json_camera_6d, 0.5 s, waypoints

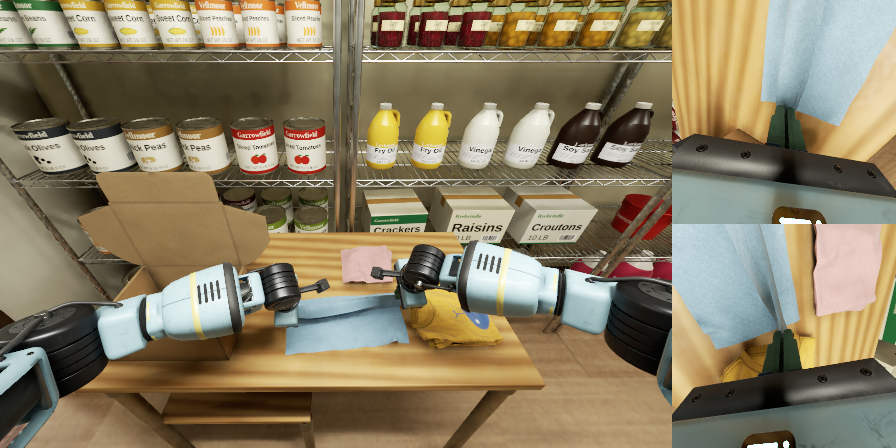R 173 192 707, -4 50 86, -8 -86 50, 2. L -115 223 672, -4 50 87, 8 86 -50, 2. Base. Head 0 36. Camera 1451, 0 -81 -59
{"right": {"position": [0.173, 0.192, 0.707], "rotation": [-0.996, 0.053, -0.073, -0.083, -0.864, 0.497], "gripper": 0.002}, "left": {"position": [-0.115, 0.223, 0.672], "rotation": [0.996, -0.049, 0.071, 0.077, 0.865, -0.496], "gripper": 0.002}, "base": [0.000, 0.000, 0.000], "head": [0.001, 0.626]}

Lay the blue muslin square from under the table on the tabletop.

{"right": {"position": [0.176, 0.240, 0.697], "rotation": [-0.996, 0.055, -0.072, -0.087, -0.801, 0.592], "gripper": 0.002}, "left": {"position": [-0.113, 0.267, 0.668], "rotation": [0.996, -0.047, 0.073, 0.081, 0.801, -0.593], "gripper": 0.003}, "base": [0.000, 0.000, 0.000], "head": [0.001, 0.625]}
